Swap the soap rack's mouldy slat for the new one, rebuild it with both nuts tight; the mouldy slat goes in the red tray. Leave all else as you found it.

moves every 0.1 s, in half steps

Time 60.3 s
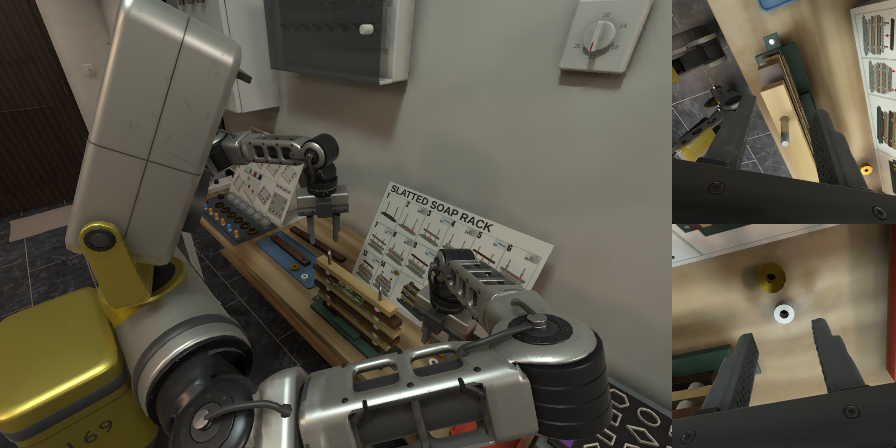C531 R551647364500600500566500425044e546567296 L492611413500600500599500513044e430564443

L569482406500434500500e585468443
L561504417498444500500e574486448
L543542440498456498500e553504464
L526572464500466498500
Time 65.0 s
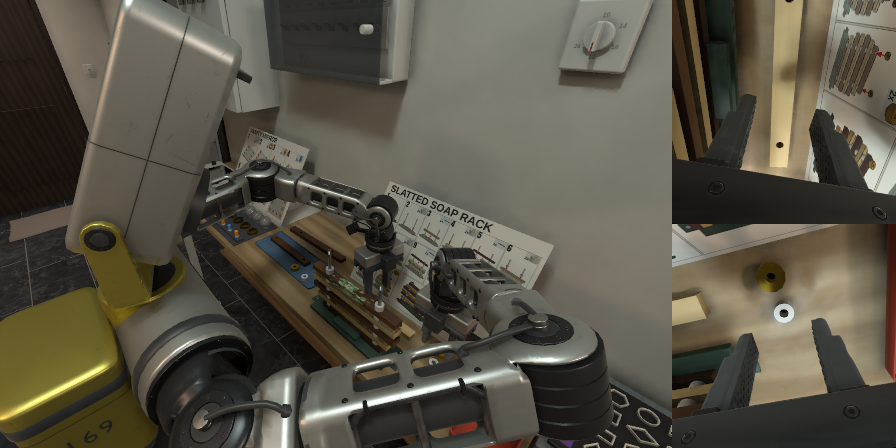C531 R551646364499600500566500425044e546567296 L524639404500600500589500546044e456577429

R487428504 L486378500500584500500
R476404508 L475384502500592500500
R461392516 L455394502500592500500
R443394523500500500500e478446510 L435410501500588500500
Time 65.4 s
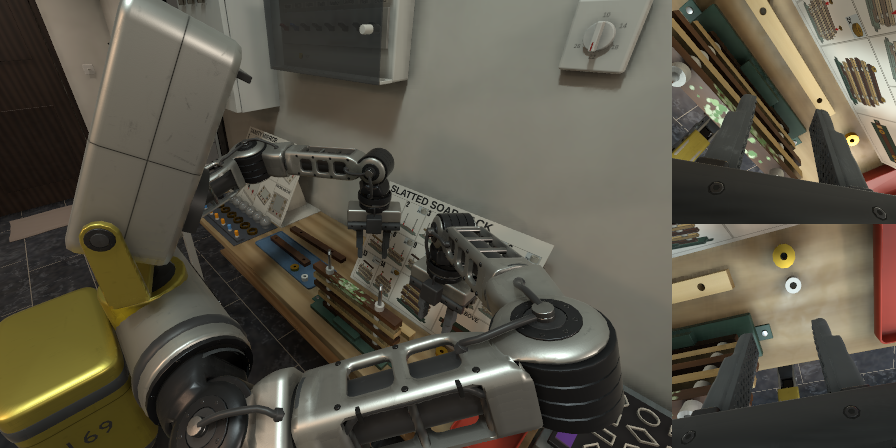C531 R547630365500600500566500425044e544559295 L520616404501600500600499490044e451566431

R431402527e474444520 L414440504502582500500
R422410529e473448526 L402470505502574500500
R424426530 L414504504500558502500
R431448527 L439536502500542502500
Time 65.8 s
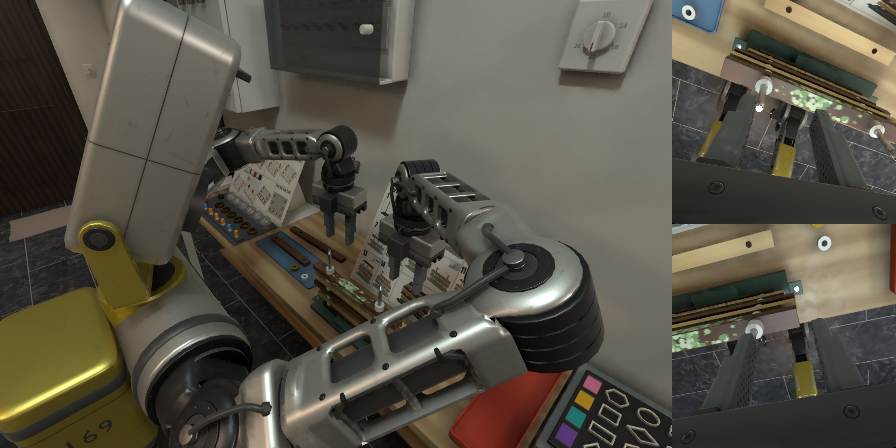C531 R530607372500600500566500425044e538548300 L499606405501600500575499434044e437564440

R448492520 L467574501500524502500e476534522
R463536514 L488596500500512502500e489540516
R483578507 L498588500e498538510
R493598503 L500564500
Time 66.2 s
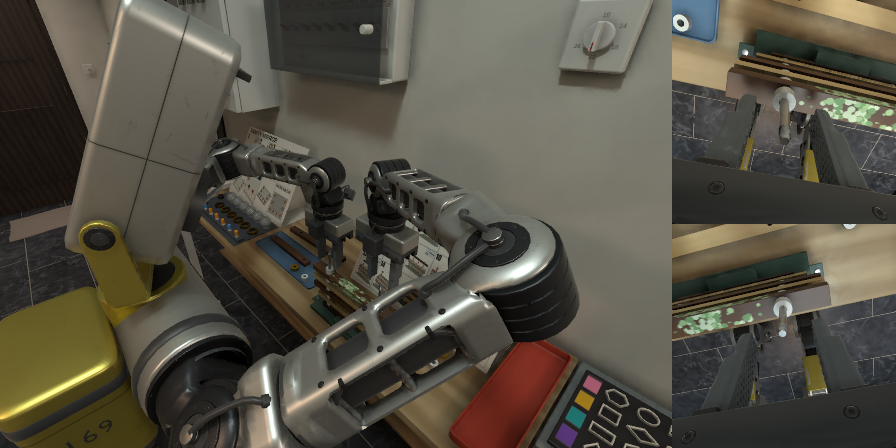C531 R521613375500600500566500425044e537548305 L495623405500600500566500425044e434572444

R498588500e514530515 L500534500
R500562500e508518512 L500514500500500500470
R500534500
R500516500500500500470
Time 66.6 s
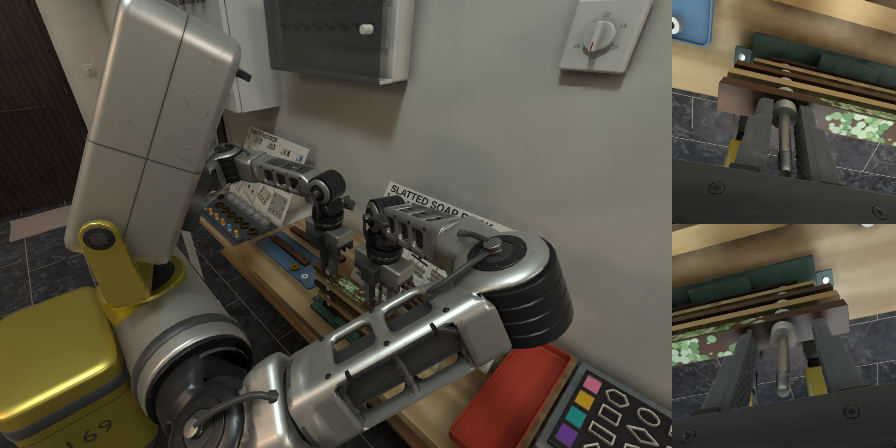C531 R521627375500600500566500425044e540553308 L495627405500600500566500425019e434574444

hold
hold
L500500500500500500494
hold
R502498500502500500494
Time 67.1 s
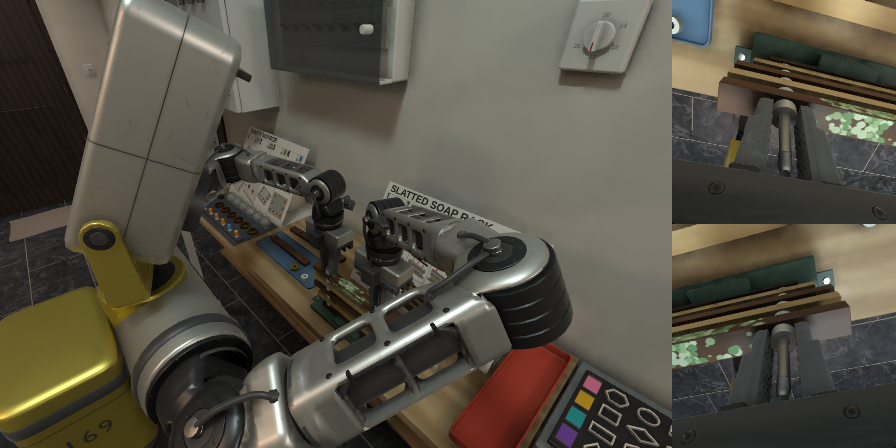C531 R521628375500600500566500425019e540553308 L495627405500600500566500425019e434574444

hold
R500500500500500500500
hold
R500500500
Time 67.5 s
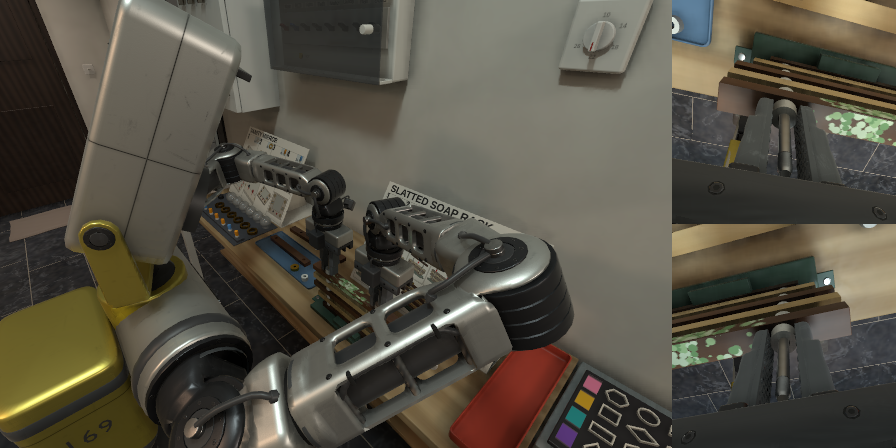C531 R521628375500600500566500425019e540553308 L495627405500600500566500425019e434574444

R500490500 L500490500
R500480500 L500480500
R500466500 L500466500
R500456500 L500456500
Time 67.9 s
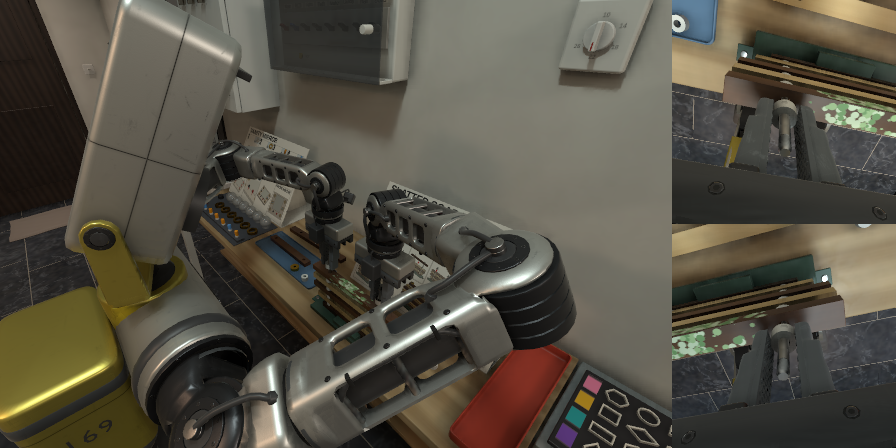C531 R521622375500600500566500425019e539552307 L495622405500600500566500425019e434572444

R500450500 L500450500
R500450500 L500450500
R500452500 L500450500
R502450498e487478492 L500452502
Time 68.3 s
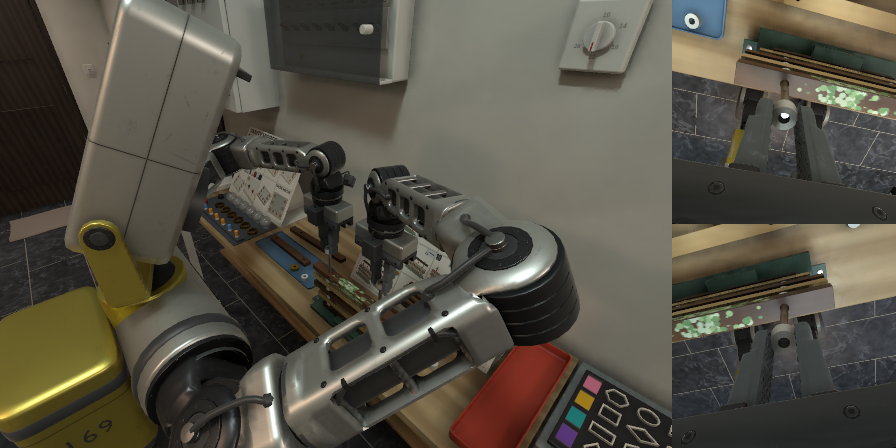C531 R521611375500600500566501425019e538548305 L495611405500600500566500425019e434567443

R507442493 L496454511
R517440485 L489462527
R536472468 L479492553
R553514452 L471524576
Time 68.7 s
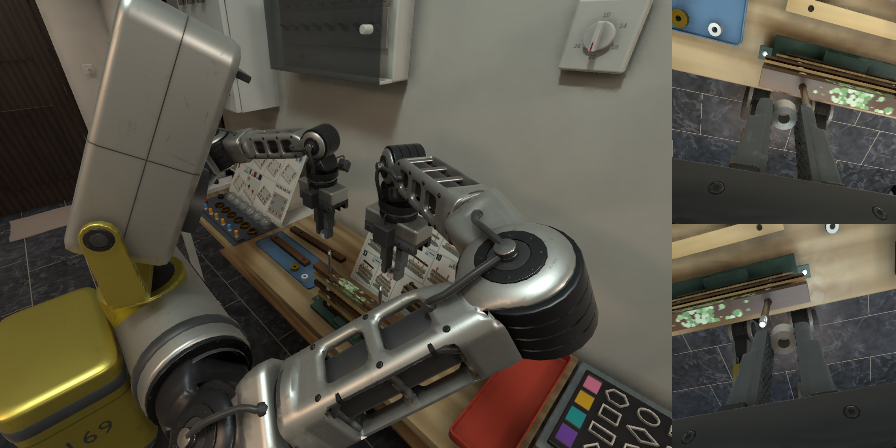C531 R527603370500600501566501425019e537546300 L491607414500600500566500425019e429565444

R567550440e523532437 L466548594e434530529
R572574435e523540435 L463560599e431534527
R565594442e522548445 L466578590500500500500e439542522
R551608454e519552461 L473596573e453546516
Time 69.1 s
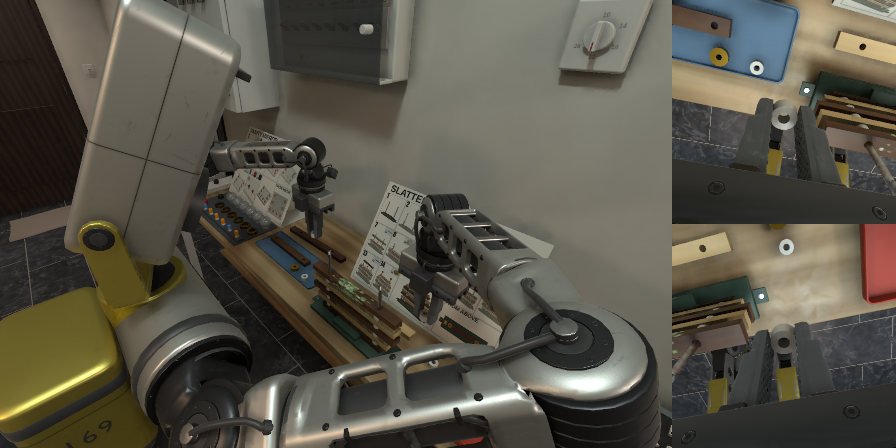C531 R540617358499600500566501425019e542554286 L485619431500600500566500425019e415573450

R536618468e518552479 L481610552
R524624478e517550495 L486618534
R514626488e517548509 L492620521
R507622495 L496616510
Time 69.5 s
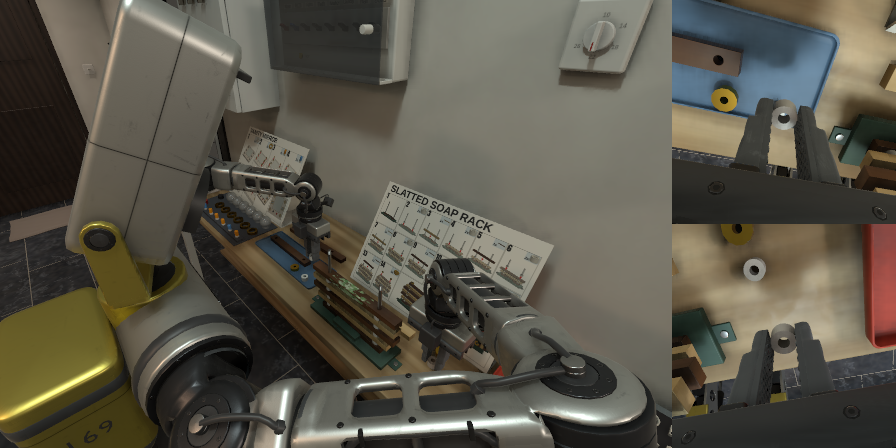C531 R546647353499600500566500425019e546566285 L482647440500600500566500425019e411584451

R502598498e514554515 L498592502
R500568500e509544506 L500564500
R500534500e505528505 L500534500
R500514500500500500525e502510502 L500514500500500500525
